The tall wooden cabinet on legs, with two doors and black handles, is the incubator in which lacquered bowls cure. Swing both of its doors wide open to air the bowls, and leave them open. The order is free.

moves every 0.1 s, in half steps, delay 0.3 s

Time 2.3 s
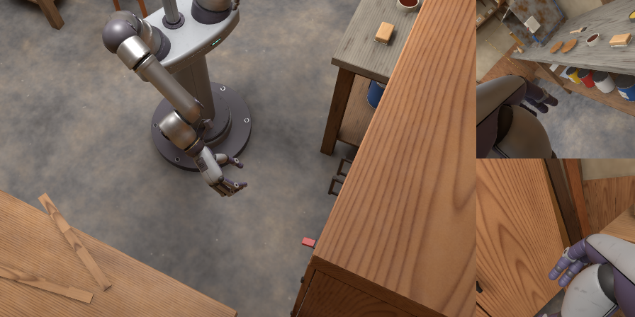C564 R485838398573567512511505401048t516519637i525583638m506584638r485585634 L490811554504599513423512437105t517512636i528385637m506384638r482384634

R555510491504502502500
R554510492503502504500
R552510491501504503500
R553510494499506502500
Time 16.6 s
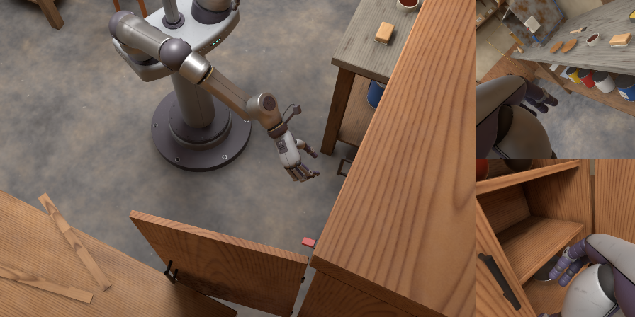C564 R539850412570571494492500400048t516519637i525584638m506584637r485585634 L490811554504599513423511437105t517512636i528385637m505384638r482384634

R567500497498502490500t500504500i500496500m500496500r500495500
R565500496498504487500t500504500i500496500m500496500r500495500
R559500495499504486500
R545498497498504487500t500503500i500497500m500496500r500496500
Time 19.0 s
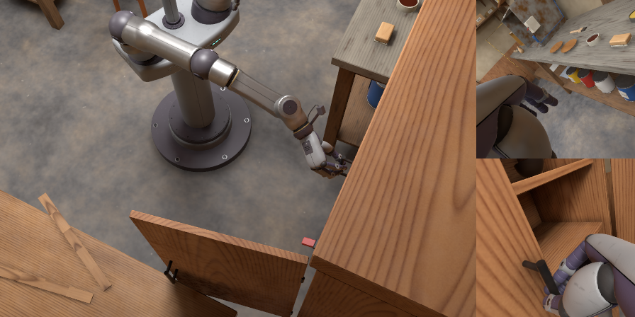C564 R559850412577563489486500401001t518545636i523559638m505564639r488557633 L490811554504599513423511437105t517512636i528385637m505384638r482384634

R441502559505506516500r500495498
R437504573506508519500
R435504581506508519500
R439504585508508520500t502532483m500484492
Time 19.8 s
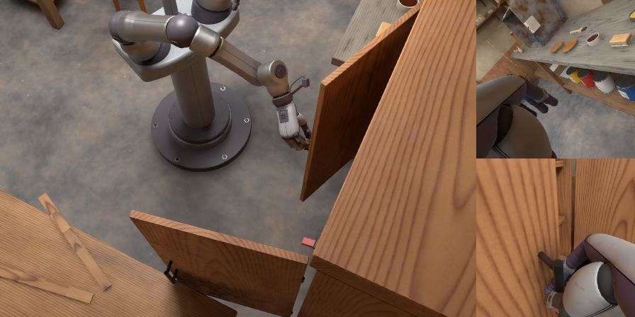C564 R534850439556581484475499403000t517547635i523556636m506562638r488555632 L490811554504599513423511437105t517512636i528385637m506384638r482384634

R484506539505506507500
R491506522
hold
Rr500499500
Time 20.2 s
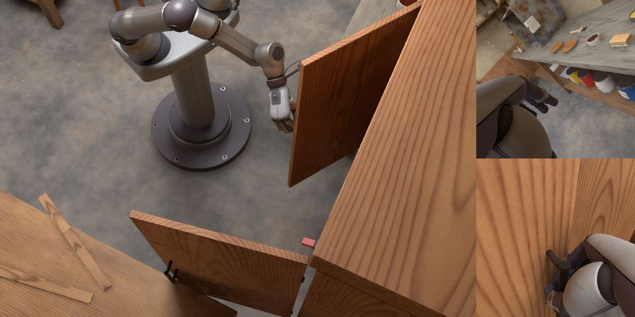C564 R528850450549586483470499405000t517548635i523557637m506561638r488554632 L490811554504599513423511437105t517512636i528385637m505384638r482384634

hold
Rt503525487i499485493m500490495
R498506499t501509497i500495498m500497499r500499500
R496506500503498499500t500499500i500501500m500501500r500501500
R487506502504498502500t500499500i500501500m500502500r500502500
R478504502503496504500t500499500i500502500m500502500r500503500
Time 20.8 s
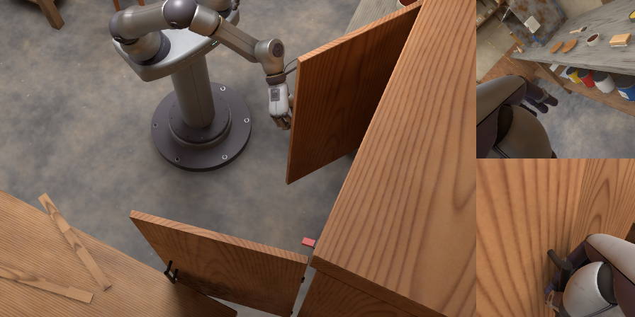C564 R527850452548586484469499405000t517548635i523557637m506561638r488554632 L490811554504599513423511437105t517512636i528385637m506384638r482384634

R465502506502494505500t499500499i500502500m500503500r500503500
R452502504502492505500t496498499i501506500m500506500r499508501
R446500492504484505500t493493498i501512500m500511500r499511501
R450494476507474499500t495488499i501514500m500511500r499517501
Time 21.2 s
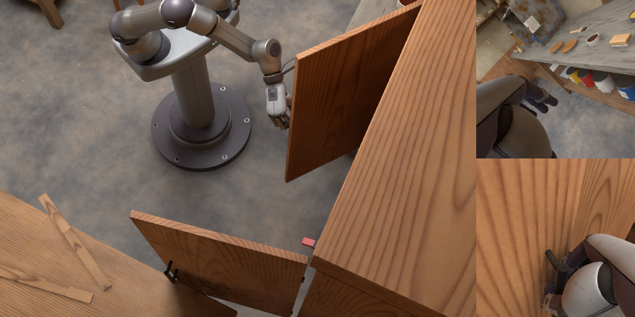C564 R523851454546588486473499404006t523538637i523559637m505563638r488556632 L490811554504599513423511437105t517512636i528385637m505384638r482384634

R465490459509468496500t499488501r499514501
R480488444508466493500
R492486434507464490500
R501486435508464489500
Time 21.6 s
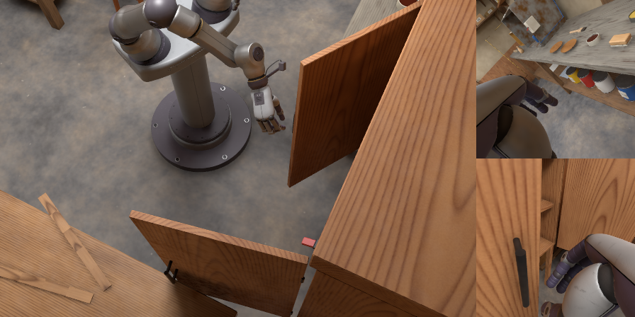C564 R513850449547588498489503401029t516529636i525574637m505575638r486573633 L490811554504599513423511437105t517512636i528385637m505384638r482384634

R509486437507464488500
R519486435504464484500
R530488434503466481500
R539492435504468480500
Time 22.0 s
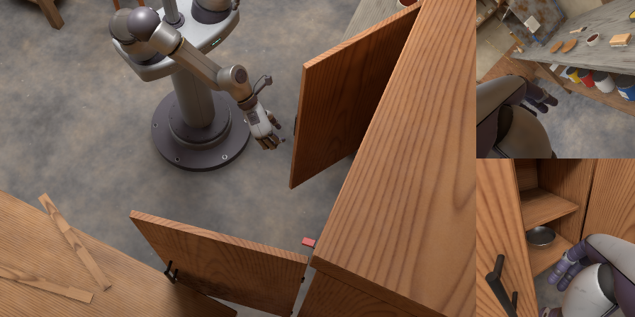C564 R513847437552584516516509402032t516527637i525576637m505575638r486576634 L490811554504599513423511437105t517512636i528385637m505384638r482384634

R552492444502468479500
R562494456500470475500
R568494475501470473500
R570496492501470473500
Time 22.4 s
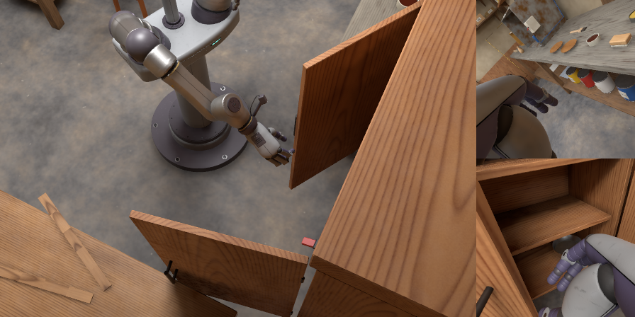C564 R521846425557576532542507409032t516527637i525576637m506575638r486576634 L490811554505599513423511437105t517512636i528385637m506384638r482384634

R569496507501472473500
R568498518503474472500
R554500526503474472500
R535504532501472473500
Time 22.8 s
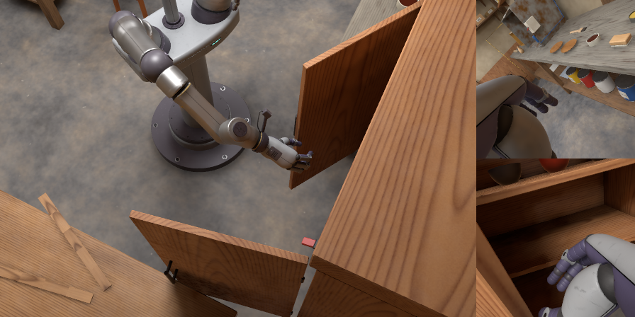C564 R535845423561565546562498421032t516527637i525576637m505576638r486576634 L490811554505599513423512437105t517512636i528385637m506384638r482384634

R509502534500470475500
R488502535498470478500
R478500542496474486500
R475500555493478496500
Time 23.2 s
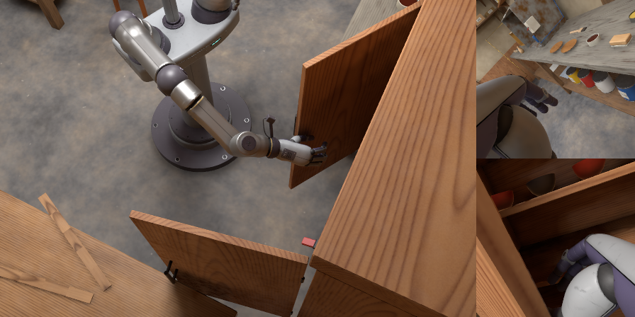C564 R542845431560553559576486436032t516527637i525576637m506576638r486576634 L490811554504599513423511437105t517512636i528385637m506384638r482384634

R473498572491480504500
R471498584487484511500
R470498600483484511500
R472498608481482510500
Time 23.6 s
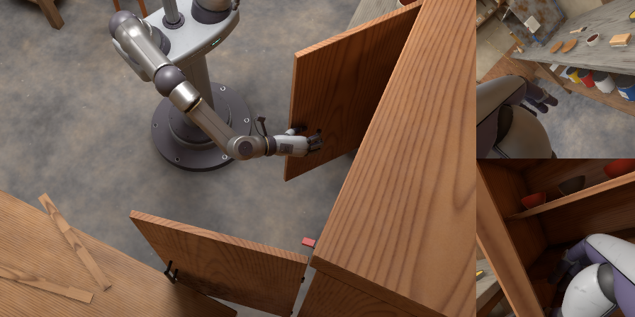C564 R537845442552554567585479451032t516528637i525576637m505576638r486576634 L490811554504599513423511437105t517512636i528385637m505384638r482384634

R480500611481482510500
R484500611481482510500
R492500613484484509500
R498500614487486507500
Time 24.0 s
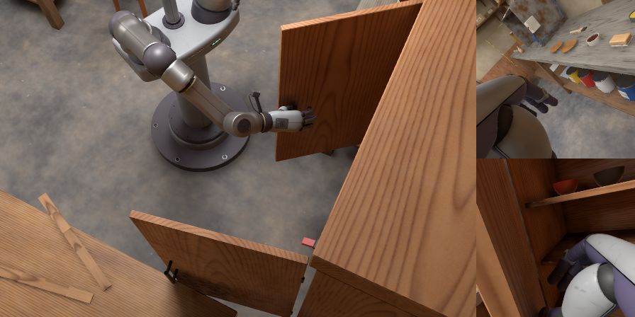C564 R531845465539566564591481464032t516527637i525576637m505576638r486576634 L490811554504599513423511437105t517512636i528385637m506384638r482384634

R506500609488486505500
R511500608488486505500
R518500602492488502500
R522500591493490501500i500500501
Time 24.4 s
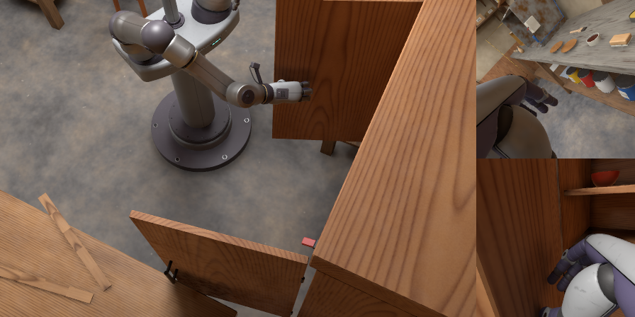C564 R530845489528575560596482477032t516527637i525575637m506576638r486576634 L490811554504599513423512437105t517512636i528385637m506384638r482384634

R523502580495492502500
R525500572496492500500
R525500561496494498500
R524500553498496499500
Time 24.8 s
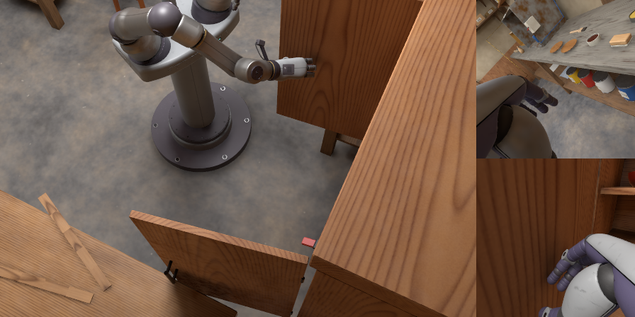C564 R534845510522579557597483485032t516527637i525576638m505576638r486576634 L490811554504599513423512437105t517512636i528385637m506384638r482384634

R521500545498496499500
R518500534
R513500527498498499500
R509500518
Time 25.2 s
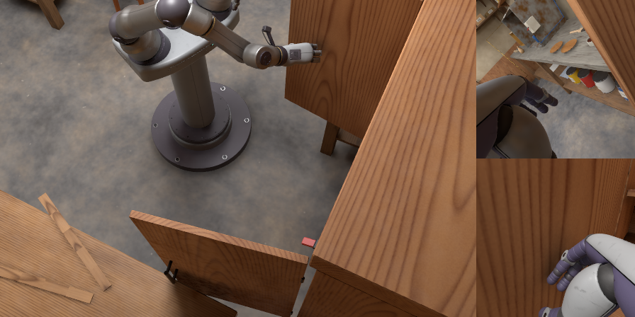C564 R539846521521580557598482490032t516527637i525576638m506576638r486576634 L490811554504599513423512437105t517512636i528385637m505384638r482384634

R504500509
R503500504
hold
hold
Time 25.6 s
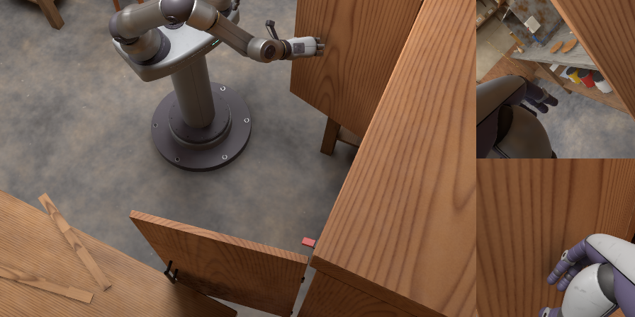C564 R541846526520580556598482491032t516527637i525576638m506576638r486576634 L490811554504599513423512437105t517512636i528385637m505384638r482384634

R488502485t500498500i500502500m500502500r500502500
R474502468t500492500i501508500m500508500r499508500
R464504454499502497500t500488500i501512500m500512500r499512500
R457504448
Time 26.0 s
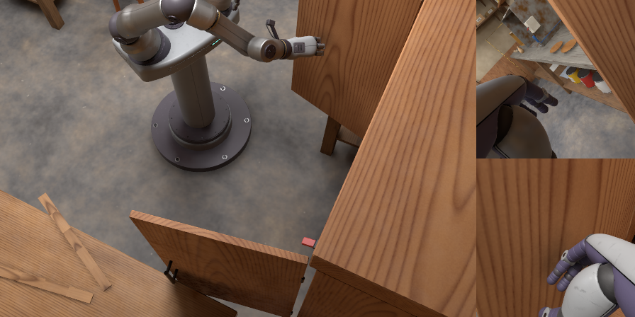C564 R540846525520580556598482491032t516527637i525576638m506576638r486576634 L490811554504599513423511437105t517512636i528385637m506384638r482384634

R455504444498502499500
R454504446498502499500
R462504457498502499500
R472504467
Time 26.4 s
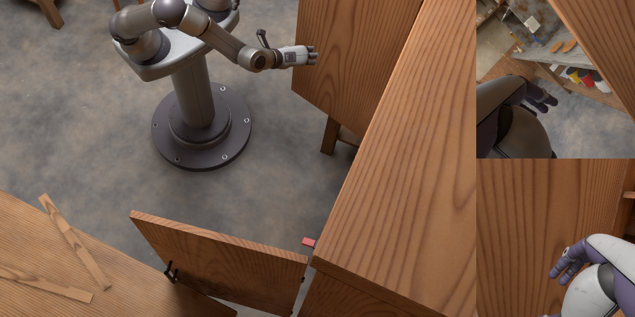C564 R531846514522580555597480490055t516516637i526587638m506587638r485588634 L490811554504599513423511437105t517512636i528385637m505384638r482384634

R484502483
R497500494500500500500
hold
R500500500
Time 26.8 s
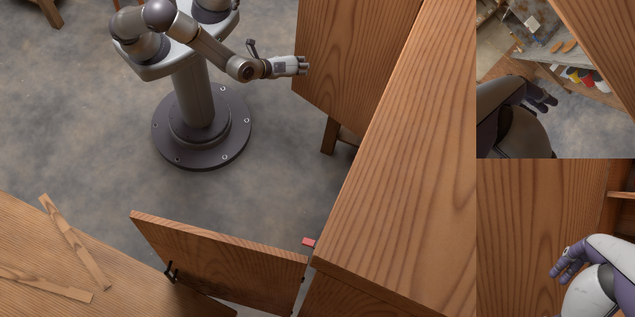C564 R525847506523581554597479489056t516515637i526588638m506588638r485588634 L490811554504599513423511437105t517512636i528385637m505384638r482384634

hold
R500500500
hold
hold
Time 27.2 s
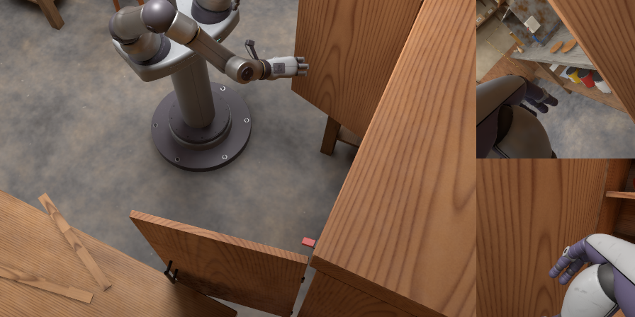C564 R525847506523581554597479489056t516515637i526588638m506588638r485588634 L490811554504599513423511437105t517512636i528385637m505384638r482384634

hold
hold
hold
hold
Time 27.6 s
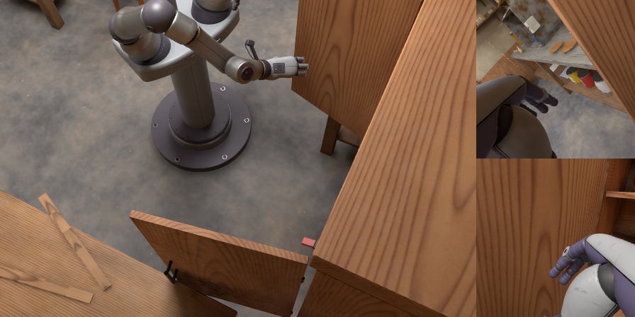C564 R525847506523581554597479489056t516515637i526588638m505588638r485588634 L490811554504599513423511437105t517512636i528385637m506384638r482384634

done
